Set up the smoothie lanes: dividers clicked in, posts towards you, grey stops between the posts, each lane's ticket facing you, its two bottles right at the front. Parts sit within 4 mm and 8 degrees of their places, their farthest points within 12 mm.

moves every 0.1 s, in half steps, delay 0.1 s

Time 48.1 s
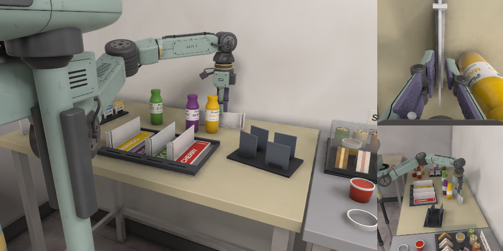C520 R531587513500600500472500404016e448535477

R500520500e496500500
R502506499e497500499
hold
hold
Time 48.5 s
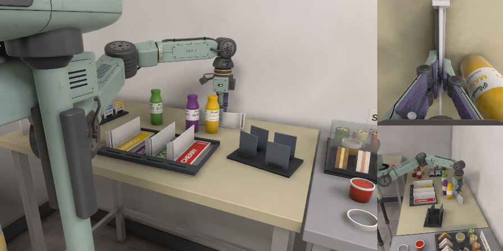C520 R531590513500600500472500404003e448535478

R500500500
hold
hold
R500496500
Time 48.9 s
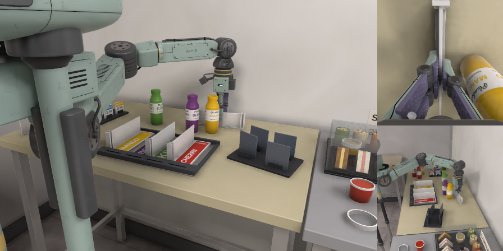C520 R531590513500600500472500404003e448535478

R500476500
R499450498
R498418496500504500500
R499394492500506500500e513454479
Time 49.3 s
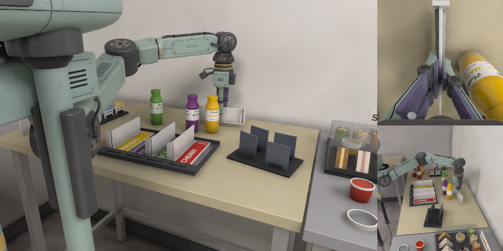C520 R531583513500600500472500404003e448533477

R497384486500510500500e514446475
R493380477500518500500e511446474
R488390460500530500500e499452477
R483408442500542500500e483458479
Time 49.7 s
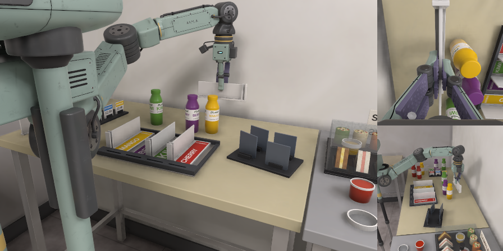C520 R529555508501600500458500409003e450520471

R476446426501556502500e461472490
R471480408499568503500e445486499
R468506396498576501500e438500506
R465520389498582501500e439512510
